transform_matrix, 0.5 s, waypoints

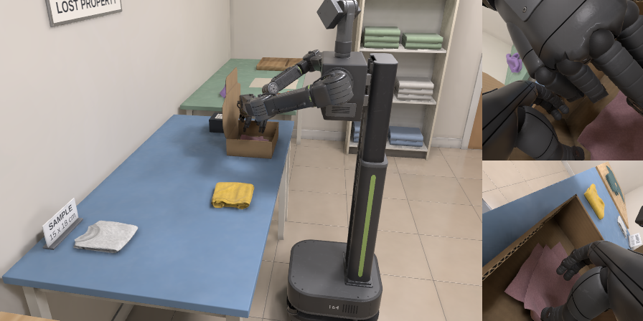R 400 -242 76, 22 -6 -97, 2 100 -5, 44, tips 13 11 105, 20 67 105, 6 68 105, -8 34 55, -18 33 50. L 485 -245 76, 22 -4 -97, 2 100 -4, 44, tips 12 -11 105, 20 -67 105, 5 -67 105, -9 -34 56, -18 -33 50. Base. Camera 154 1710 821, 16 -89 -42, -98 -17 -1
right matrix: -0.975 0.016 0.223 0.400 0.004 0.998 -0.056 -0.242 -0.223 -0.053 -0.973 0.076; gripper: 0.044; thumb: 0.013 0.011 0.105; index: 0.020 0.067 0.105; middle: 0.006 0.068 0.105; ring: -0.008 0.034 0.055; little: -0.018 0.033 0.050
left matrix: -0.975 0.018 0.221 0.485 0.009 0.999 -0.041 -0.245 -0.222 -0.038 -0.974 0.076; gripper: 0.044; thumb: 0.012 -0.011 0.105; index: 0.020 -0.067 0.105; middle: 0.005 -0.067 0.105; ring: -0.009 -0.034 0.056; little: -0.018 -0.033 0.050
base: 0.000 0.000 0.000

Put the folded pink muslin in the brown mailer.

right matrix: -0.976 0.017 0.215 0.398 0.007 0.999 -0.047 -0.240 -0.216 -0.044 -0.975 0.077; gripper: 0.035; thumb: 0.013 0.016 0.105; index: 0.020 0.062 0.105; middle: 0.006 0.063 0.105
left matrix: -0.975 0.018 0.220 0.482 0.012 0.999 -0.030 -0.242 -0.220 -0.027 -0.975 0.090; thumb: 0.013 -0.011 0.105; index: 0.020 -0.068 0.106; middle: 0.005 -0.067 0.106; little: -0.017 -0.032 0.049
